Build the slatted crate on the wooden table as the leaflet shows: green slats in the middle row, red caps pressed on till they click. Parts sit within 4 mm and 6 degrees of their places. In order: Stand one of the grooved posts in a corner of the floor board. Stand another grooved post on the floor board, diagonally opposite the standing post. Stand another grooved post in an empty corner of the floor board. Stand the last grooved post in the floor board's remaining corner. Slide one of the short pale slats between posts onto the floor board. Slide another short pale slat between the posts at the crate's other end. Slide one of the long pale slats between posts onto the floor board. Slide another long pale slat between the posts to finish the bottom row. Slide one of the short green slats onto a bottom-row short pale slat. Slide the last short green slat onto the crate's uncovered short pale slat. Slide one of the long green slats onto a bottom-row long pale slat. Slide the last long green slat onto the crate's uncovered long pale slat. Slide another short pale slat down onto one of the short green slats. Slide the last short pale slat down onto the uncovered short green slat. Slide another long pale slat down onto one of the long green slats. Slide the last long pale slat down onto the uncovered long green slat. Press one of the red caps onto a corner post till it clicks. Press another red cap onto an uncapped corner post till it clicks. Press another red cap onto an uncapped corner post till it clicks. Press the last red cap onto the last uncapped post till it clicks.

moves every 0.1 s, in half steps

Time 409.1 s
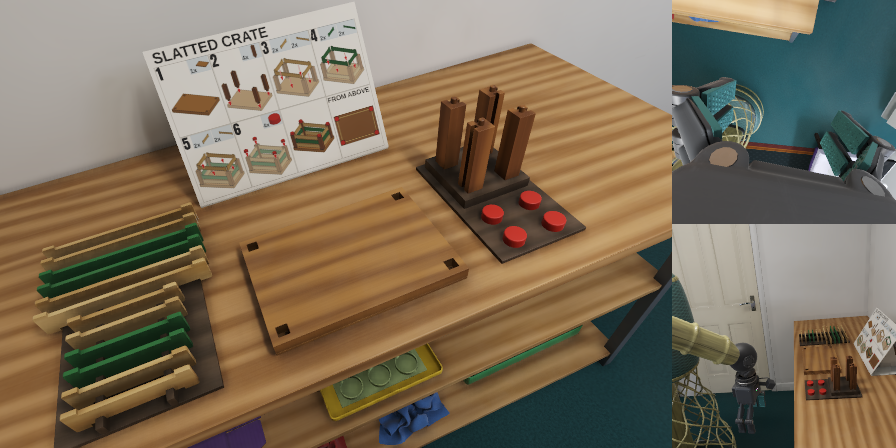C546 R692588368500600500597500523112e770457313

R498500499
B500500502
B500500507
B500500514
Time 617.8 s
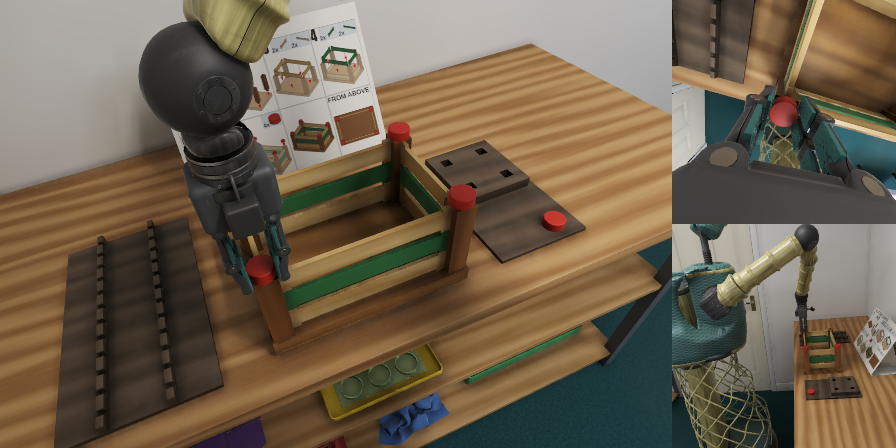C546 R466599328500600500592500539033e540455368

hold
R500500500500500500500
hold
hold
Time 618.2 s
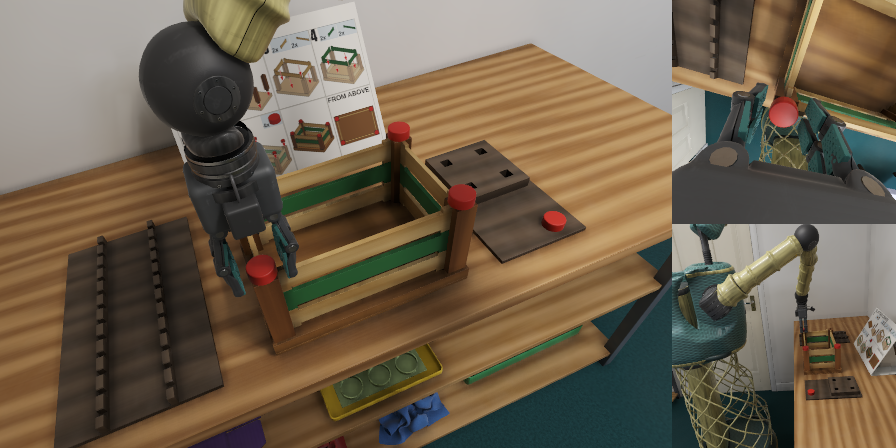C546 R466599328500600500592500538052e540455368

hold
R500488500
R503472500
R520456507e536470501
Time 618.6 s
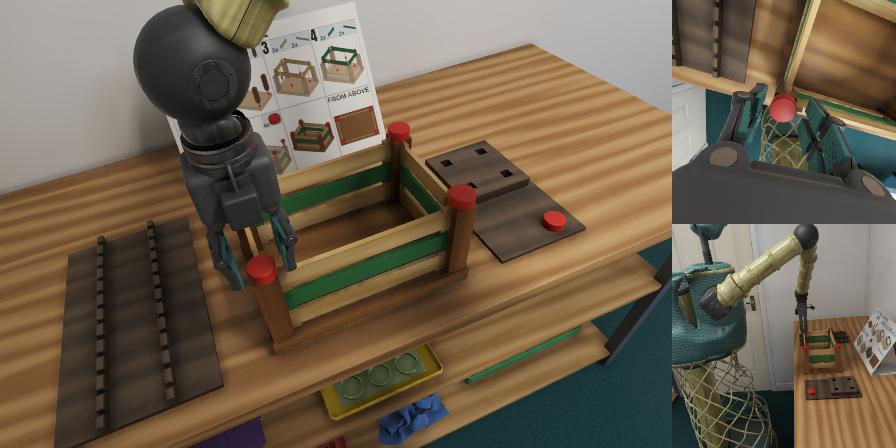C546 R466595328500600500592500538052e542453368

R540450516e557462506
R567464530e574468516
R587486540e583476524
R596498541e585482526
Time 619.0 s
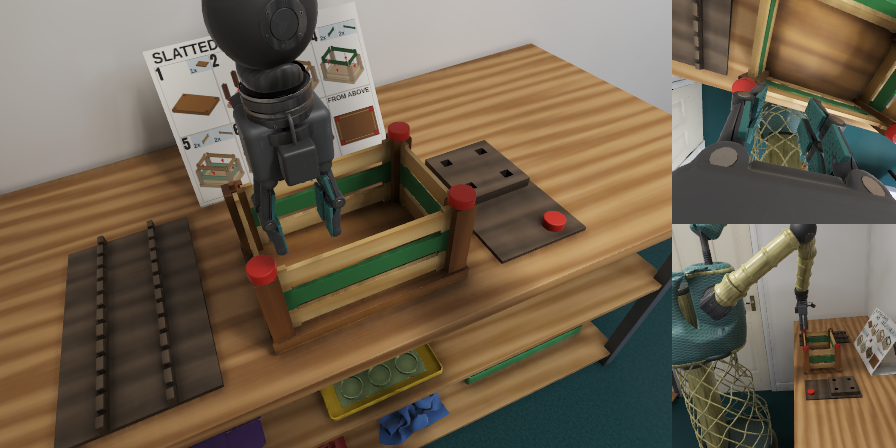C546 R482589336499600500592501538052e557446371

R598500542e589486524
R596500541e591490520
R596500541e592492519
R598500542e594492515
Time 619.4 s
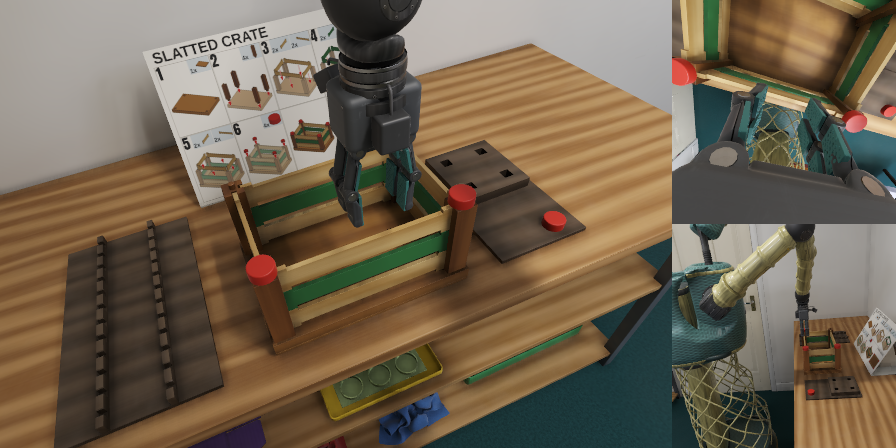C546 R504589345499600500592501538052e578444376

R598502542e598494513
R598502542e602498508
R598500542
R596500541
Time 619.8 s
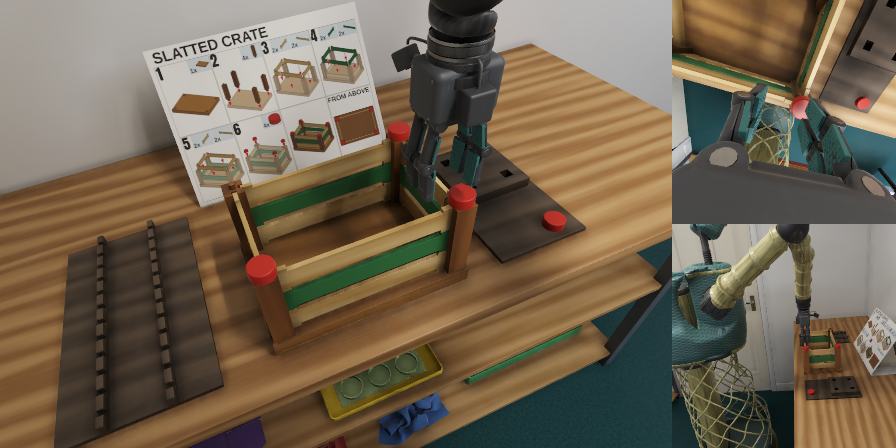C546 R526589354499600500592501538052e602443378

R595500543
R596502544
R596502544
R598500542
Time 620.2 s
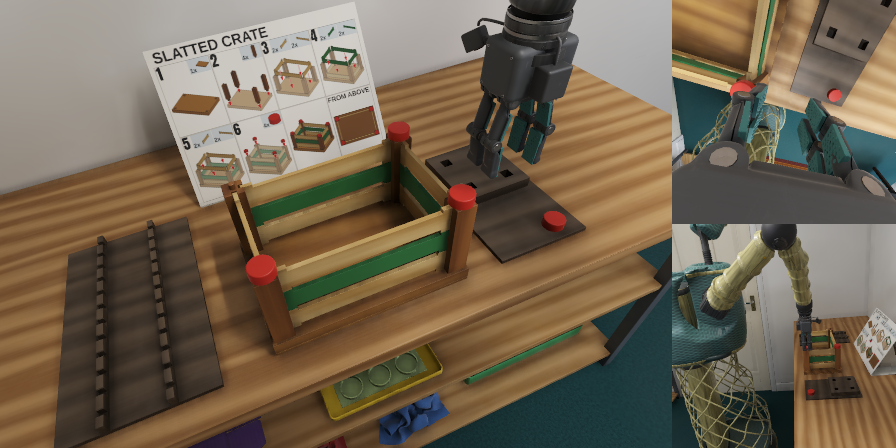C546 R547590364499600500592501538052e629446377

R596504541e607514473
R587526540
R576550534
R560574530
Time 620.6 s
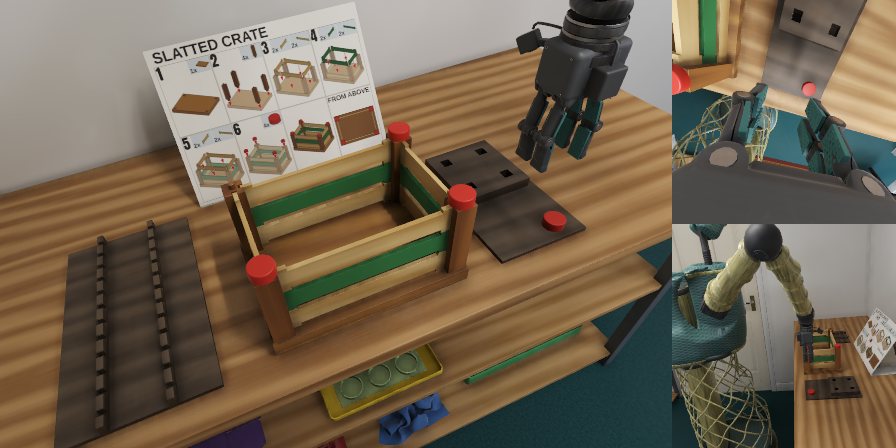C546 R565597371499600500592501538052e650453373

R547590523
R541596519e497558535
R538592519e499562533
R533580516e500556527
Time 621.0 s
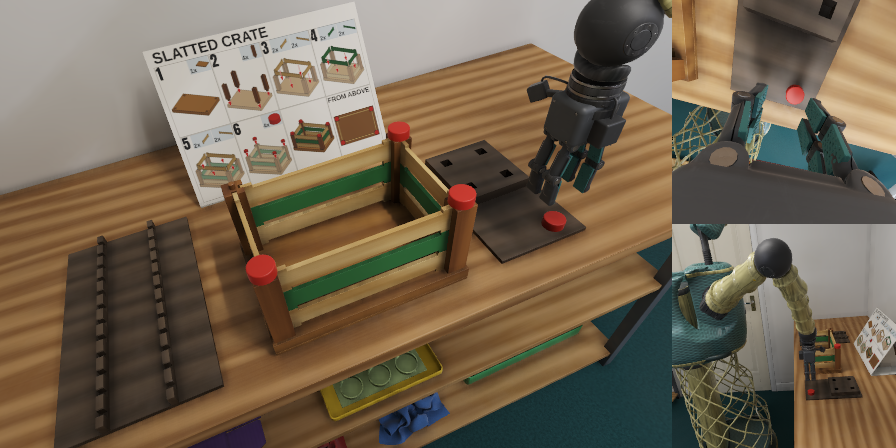C546 R575618376500600500592500538052e650465380

R526566511e502548521
R517544507e504534512
R509524504
R504510501
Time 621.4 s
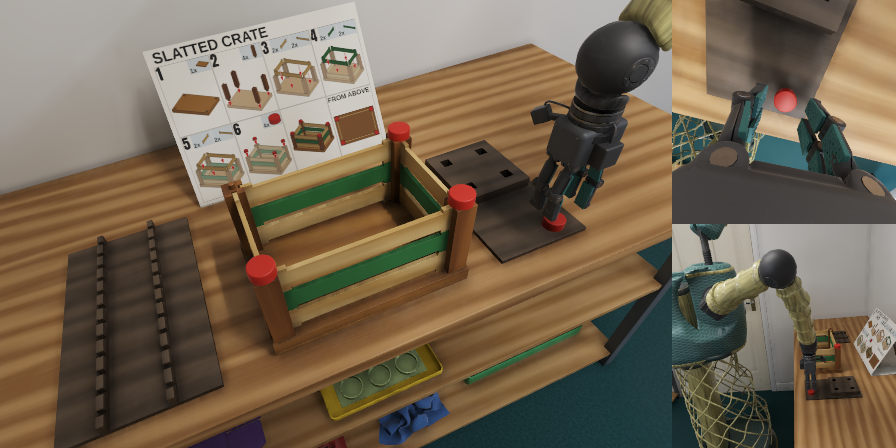C546 R578627377500600500592500538052e651473383

hold
R500500500
hold
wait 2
R498508499
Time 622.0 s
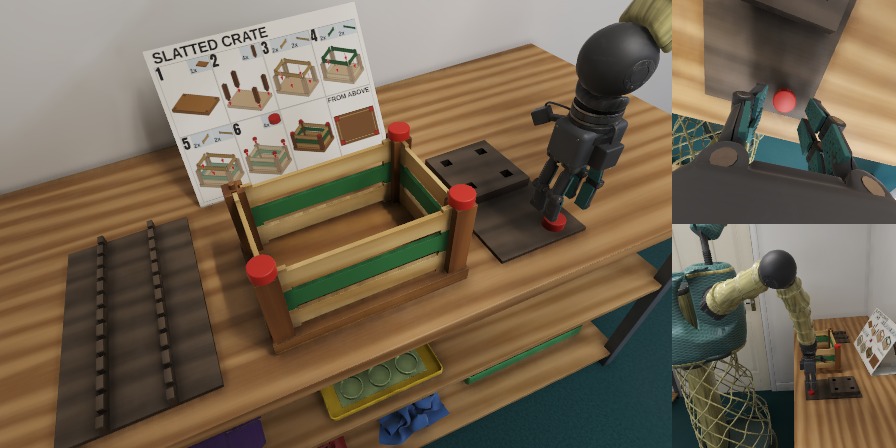C546 R578627377500600500592500538052e651473383

R498520499
R500534500
R500542500
R501534498e491534513
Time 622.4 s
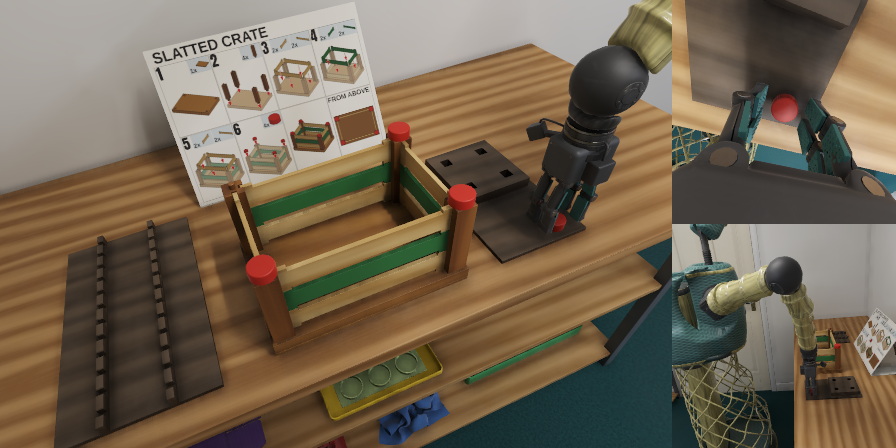C546 R578635377500600500592500538052e648479387

R501520498e500522507
R500508500e500510503
Re500506500
R498500499
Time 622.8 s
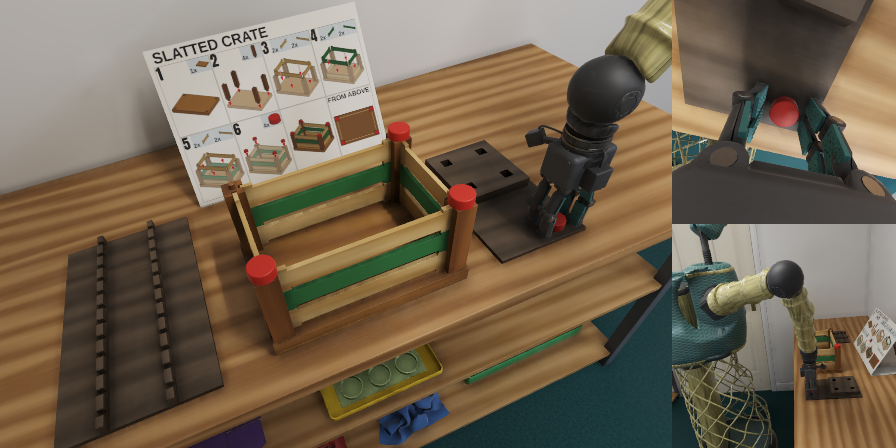C546 R578637377500600500592500538052e648481388

hold
hold
R501498498500500500460
R498498499500500500460
R498500499500500500460
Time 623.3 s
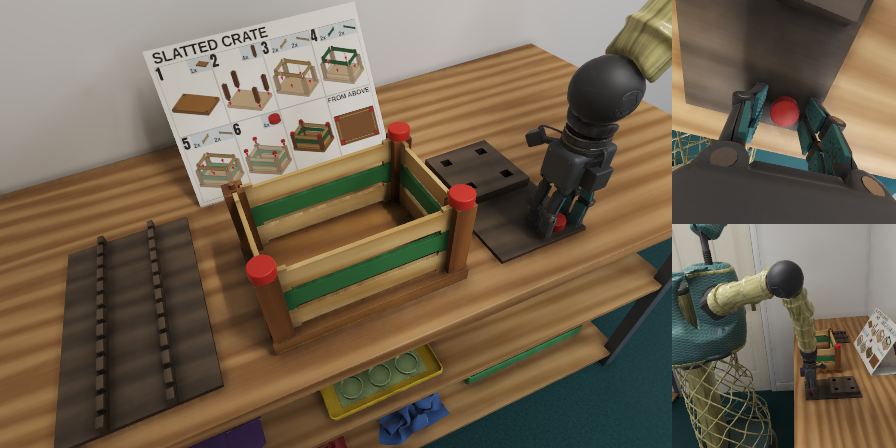C546 R578637377500600500592500538052e648481387

hold
hold
R500498500500500500460
R500498500500500500466
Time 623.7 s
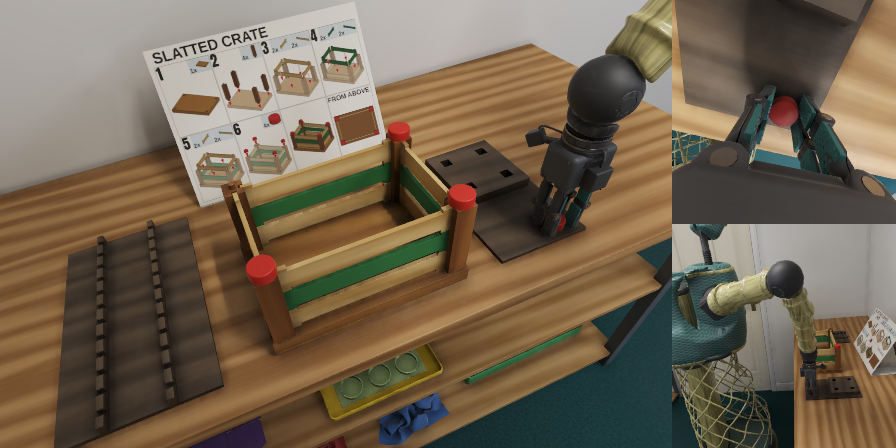C546 R578637377500600500592500538033e648481387

hold
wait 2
R498486499
R498468499
R500440497e515454476
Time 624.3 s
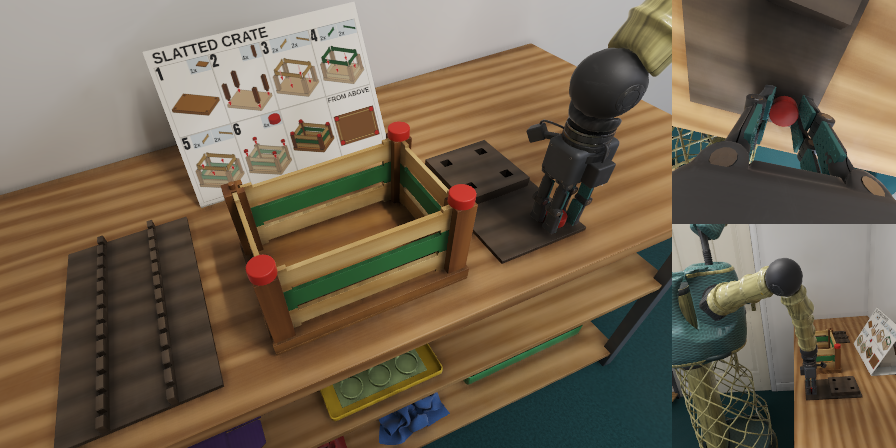C546 R578634377500600500592500538033e649479386

R500416497e531442463
R501400498e571464448
R498394499e607498439
R496392499e586492444
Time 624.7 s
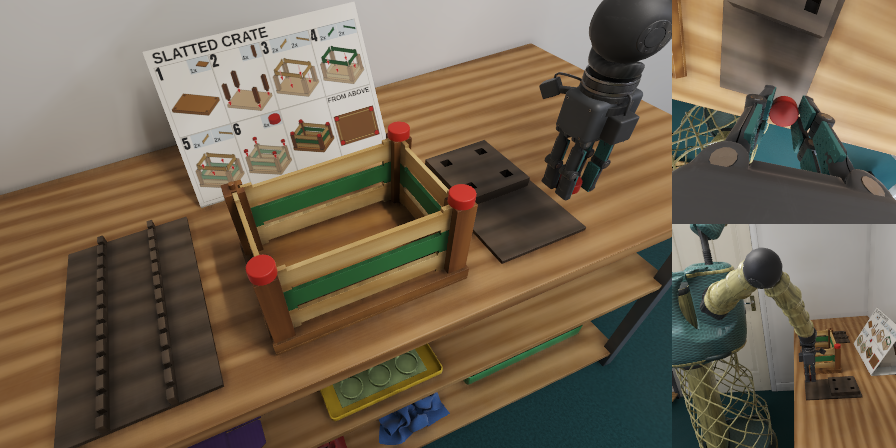C546 R578613377499600500592501538033e665471375

R488394499e540464454
R459406496e491448479
R429424494e449448506
R407456493e412458531
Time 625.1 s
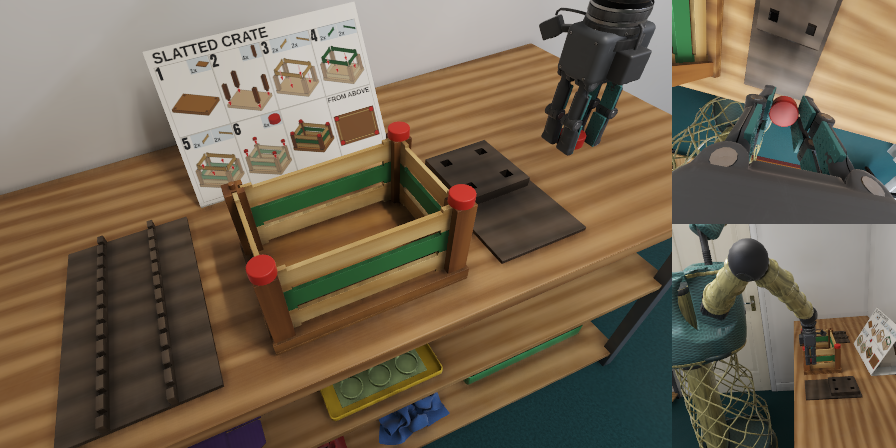C546 R571592377500600500592500538033e665461370

R393486493
R389500495
R390502496
R391504494
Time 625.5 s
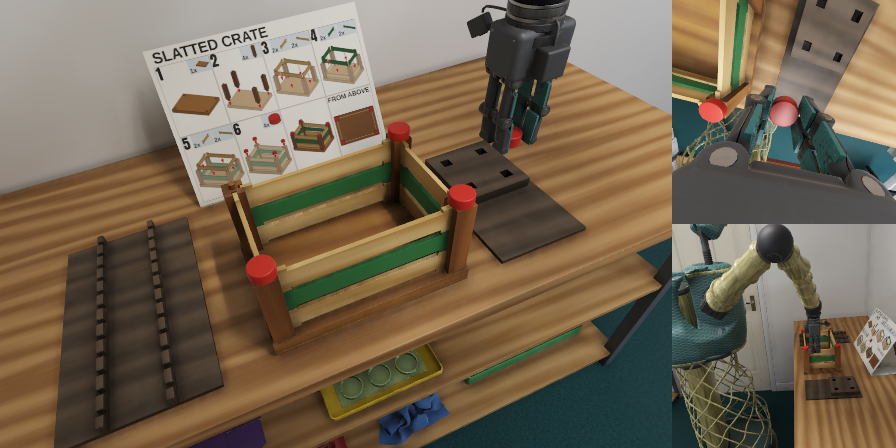C546 R547591376501600500592499538033e638455379

R388504492
R384502491
R384502491
R387504494
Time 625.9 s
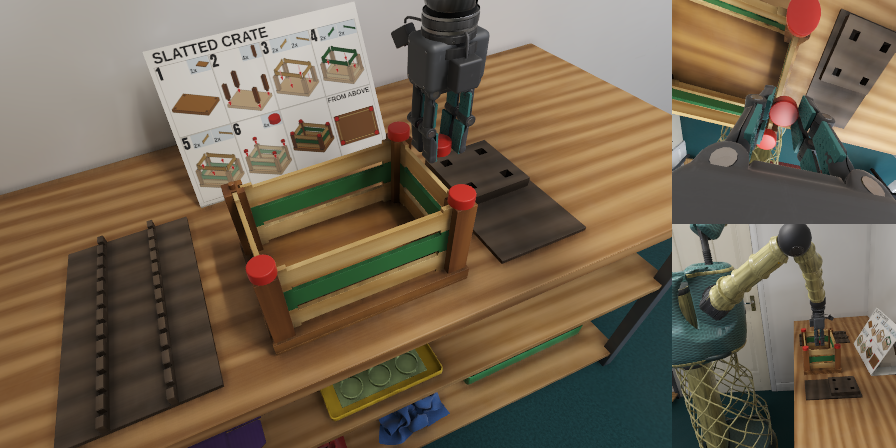C546 R522591374501600500592499538033e611454384

R390504493
R390504493
R387502494
R387502494
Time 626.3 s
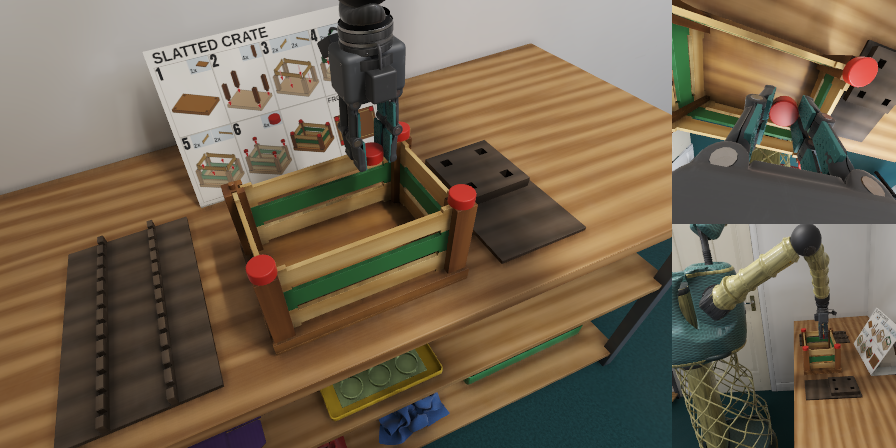C546 R498592373500600500592500538033e589456386

R387504494e400516493
R388504492
R388502492
R390504493
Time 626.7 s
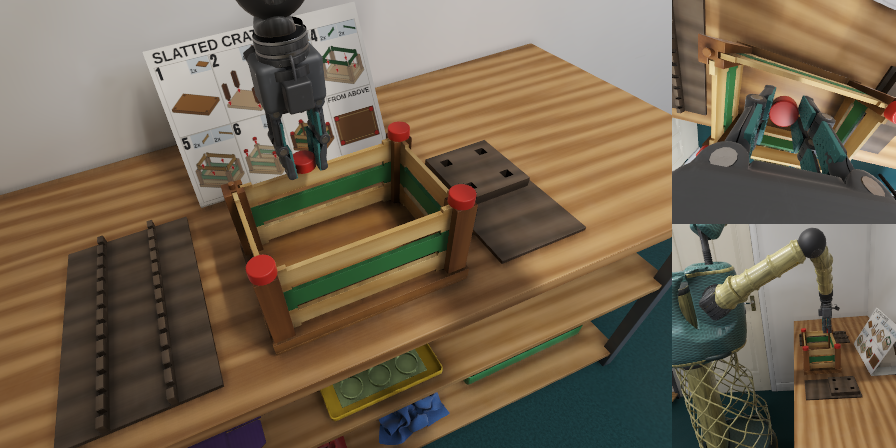C546 R474593371500600500592500538033e568461384

R391504494
R403504495e422526482
R420502495
R445500495
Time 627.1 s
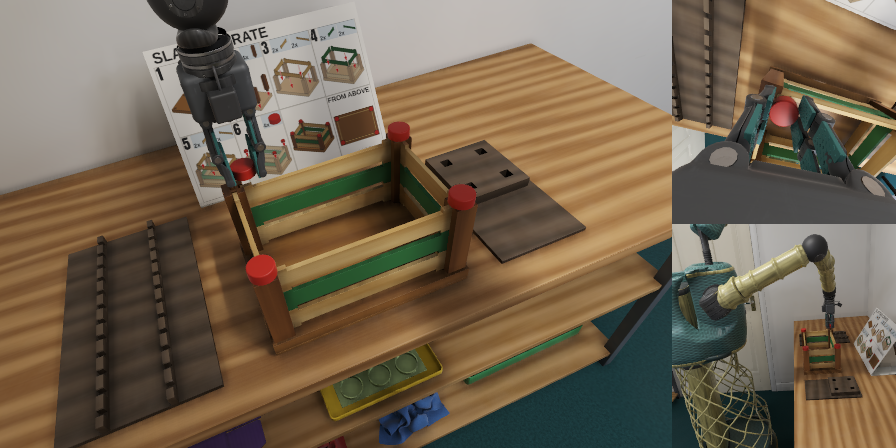C546 R453593370500600500592500538033e551467381

R470500498
R487500498
R497500498500500500500
R498500499
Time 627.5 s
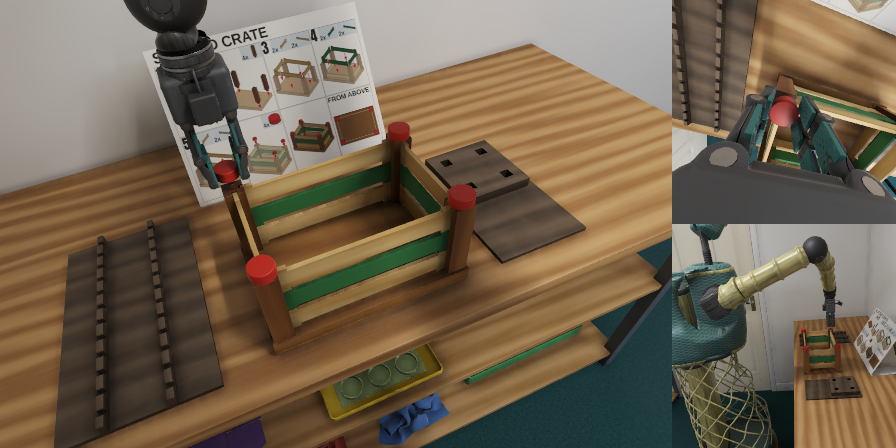C546 R448593370500600500592500538033e548468380

hold
hold
hold
R501510498
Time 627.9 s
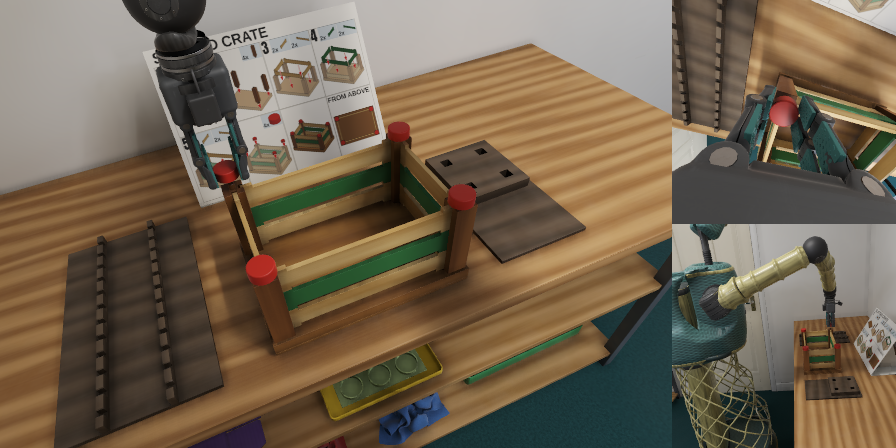C546 R448594370500600500592500538033e548469380

R501522498
R501532498
R500534500
R500528500
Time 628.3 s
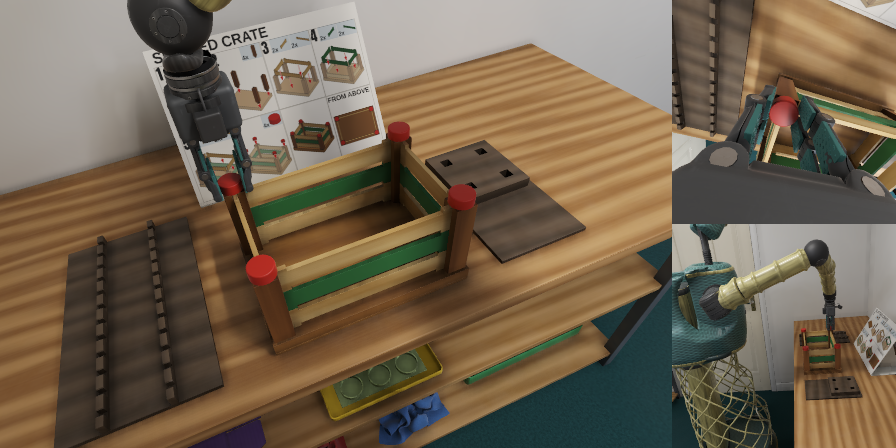C546 R448599370500600500592500538033e546472380

R500526500
R500526500
hold
hold
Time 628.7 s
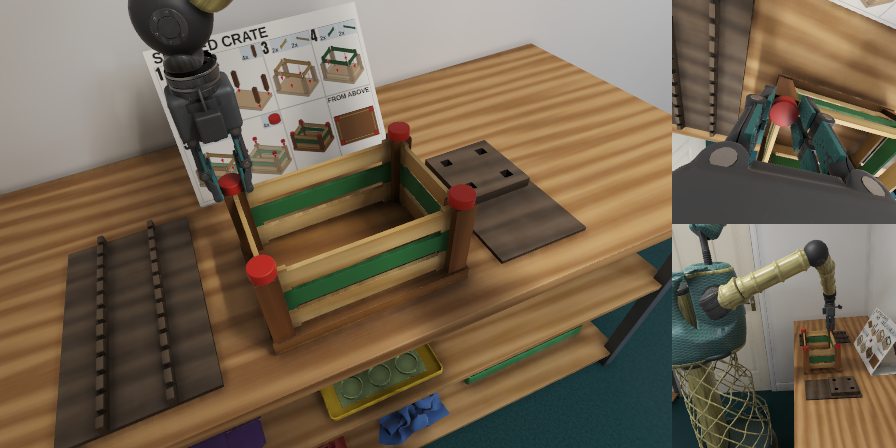C546 R448599370500600500592500538033e546473381

R500518500
R500510500e495498497
R500502500
R500496500
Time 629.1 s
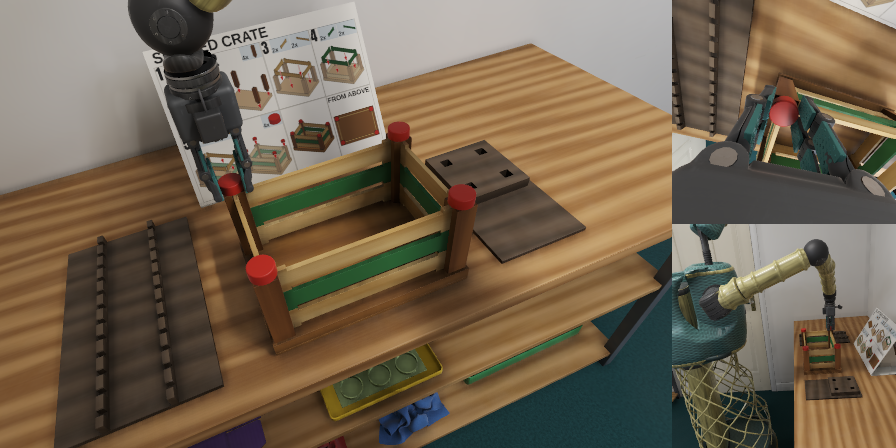C546 R448599370500600500592500538033e546472380

R500494500
hold
hold
hold
R498502499
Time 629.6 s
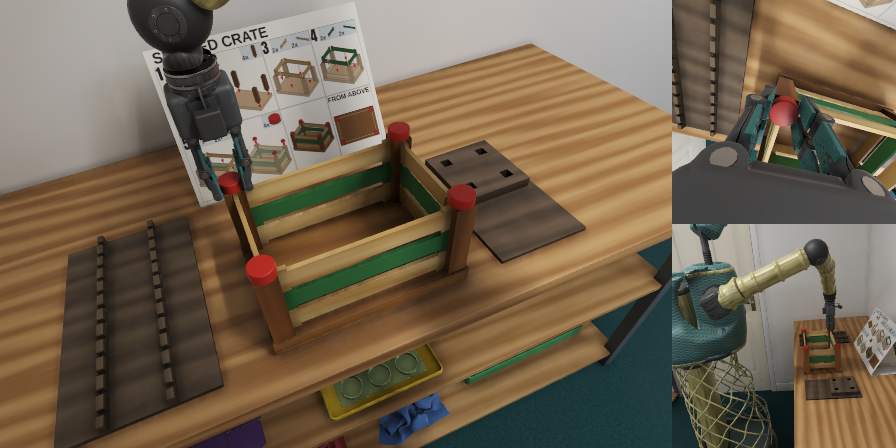C546 R448599370500600500592500538033e546471380

R498506499
hold
R500502500
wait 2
R500502500500500500519
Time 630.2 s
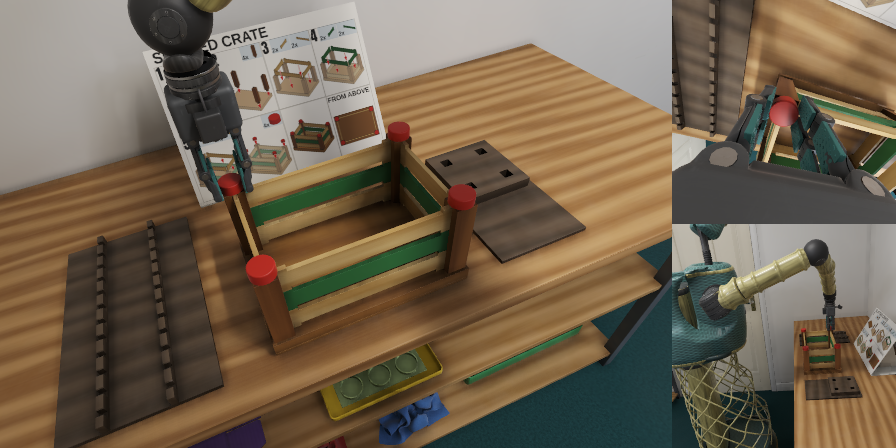C546 R448599370500600500592500538033e546472380

hold
hold
hold
hold
hold
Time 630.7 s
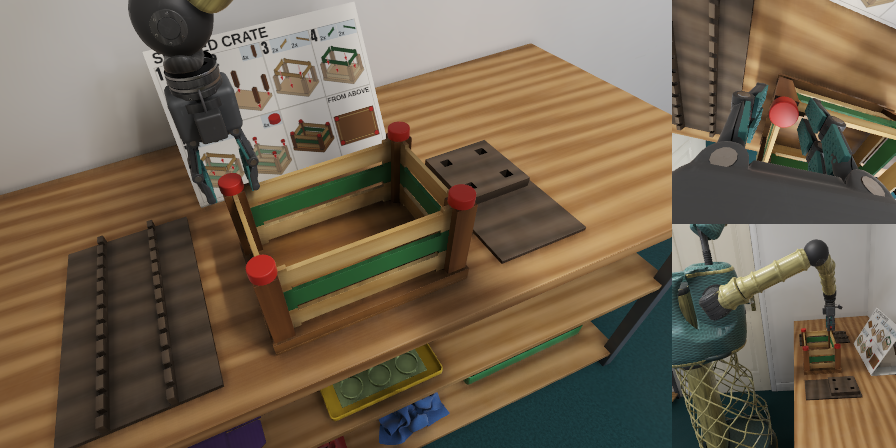C546 R448600370500600500592500538052e546472380

R500488500500500500540
R501474498500500500540
R507452497500500500540
R518432495500500500540
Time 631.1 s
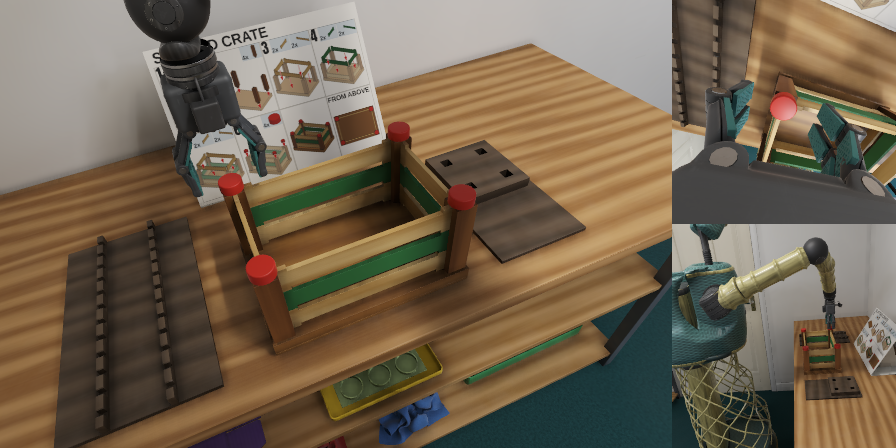C546 R449594370500600500592500538093e548469380

R536422494500500500519e548444495
R550424491
R550436491
R540452492
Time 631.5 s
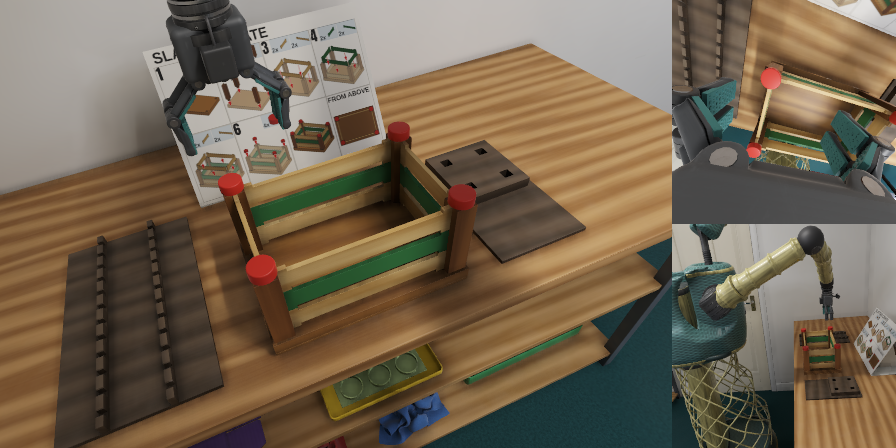C546 R458578368499600501592500538112e561457379

R528468495
R517482497
R507492497
hold
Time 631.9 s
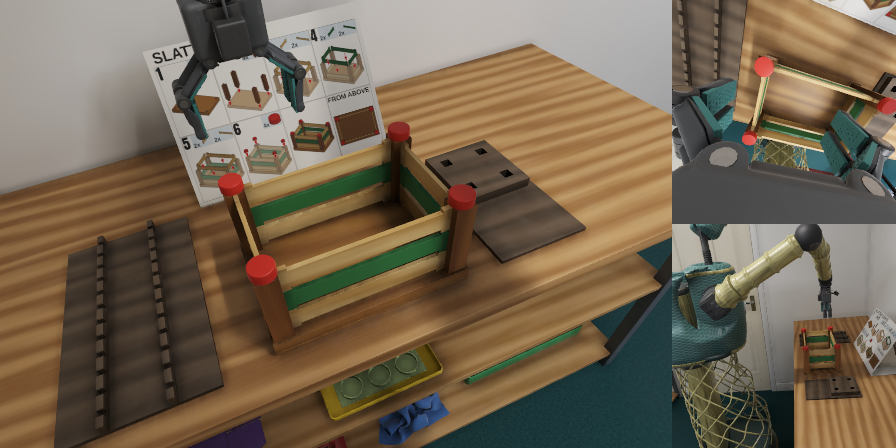C546 R463573367500600500592500538112e566454379

hold
hold
hold
hold
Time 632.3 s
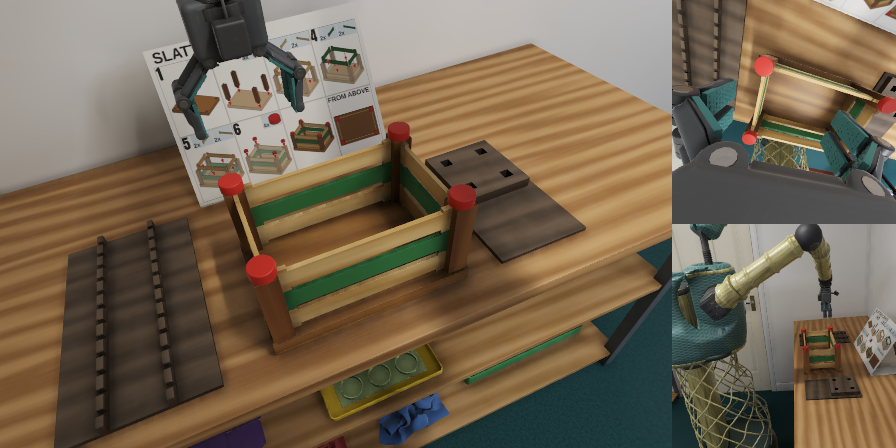C546 R463573367500600500592500538112e566454379

hold
hold
hold
hold
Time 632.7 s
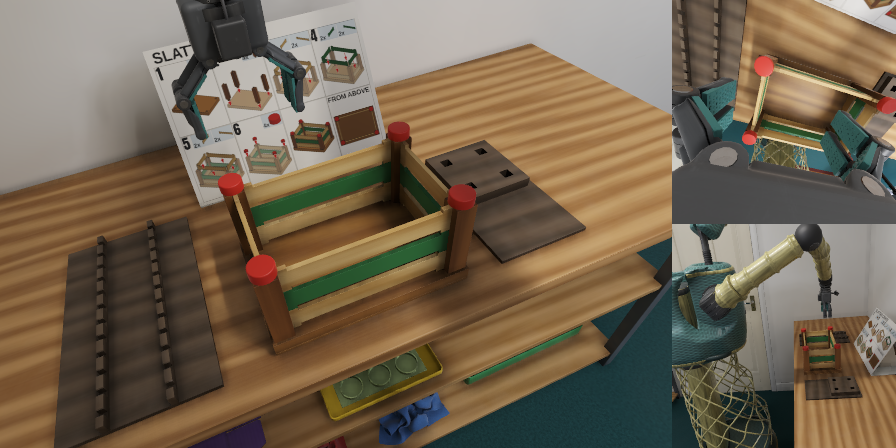C546 R463573367500600500592500538112e566454379

done
